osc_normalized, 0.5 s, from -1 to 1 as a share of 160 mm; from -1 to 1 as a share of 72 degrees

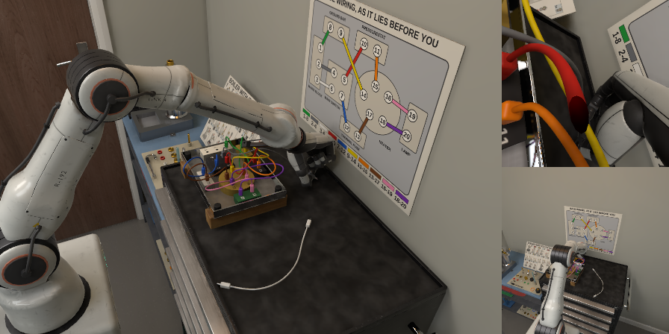R 788 105 3, 25 -23 -94, 74 67 3, 0, tips 25 51 153, 26 81 155, 9 61 99, -14 57 88, -30 56 80. Base. Camera 238 -651 740, 34 72 -60, 91 -42 0

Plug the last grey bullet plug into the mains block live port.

[-0.004, 0.001, 0.167, 0.000, 0.000, 0.000, 1.00, 0.001, 0.009, 0.002, 0.001, -0.014, -0.005, 0.001, 0.006, -0.034, -0.004, 0.009, -0.030, -0.007, 0.011, -0.026, 0.000, 0.000, 0.000]
